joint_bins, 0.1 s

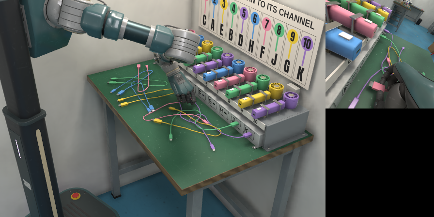R joints 65 54 -103 102 -133 95 -3, 451 -327 24, 25 -7 -97, -37 -93 -3, 3, tips 15 34 105, 18 60 108, 7 45 63, -10 43 55, -22 42 50. Torso joints 766. Base. Camera -658 -1131 892, 64 54 -55, 65 -76 0

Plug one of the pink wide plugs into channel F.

129 125 129 121 129 128 125 0 128 128 128 128 128 128 128 128 128 128 128 128 128 128 128 128 128 128 128
